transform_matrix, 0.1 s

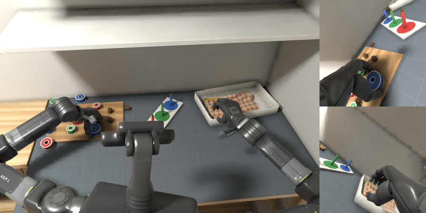R 627 -197 107, 54 30 -79, 69 38 61, 30, tips 15 24 124, 21 69 125, 4 69 125, -13 70 122, -28 72 109. L 516 315 24, 0 0 -100, -97 23 0, 51, tips 15 -13 124, 24 -79 126, 6 -79 125, -10 -41 58, -21 -40 52. Base. Camera -198 -105 855, 73 14 -67, 19 -98 1
right matrix: -0.481 0.694 0.537 0.627 0.877 0.378 0.297 -0.197 0.003 0.613 -0.790 0.107; gripper: 0.030; thumb: 0.015 0.024 0.124; index: 0.021 0.069 0.125; middle: 0.004 0.069 0.125; ring: -0.013 0.070 0.122; little: -0.028 0.072 0.109
left matrix: -0.232 -0.973 -0.003 0.516 -0.973 0.232 0.003 0.315 -0.002 0.003 -1.000 0.024; gripper: 0.051; thumb: 0.015 -0.013 0.124; index: 0.024 -0.079 0.126; middle: 0.006 -0.079 0.125; ring: -0.010 -0.041 0.058; little: -0.021 -0.040 0.052
base: 0.000 0.000 0.000

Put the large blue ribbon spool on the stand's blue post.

right index: 0.021 0.070 0.125; middle: 0.004 0.070 0.125
left matrix: -0.232 -0.973 -0.003 0.516 -0.973 0.232 0.003 0.315 -0.002 0.003 -1.000 0.038; gripper: 0.036; thumb: 0.016 -0.031 0.122; index: 0.023 -0.070 0.125; middle: 0.006 -0.069 0.123; ring: -0.011 -0.042 0.057; little: -0.021 -0.041 0.051
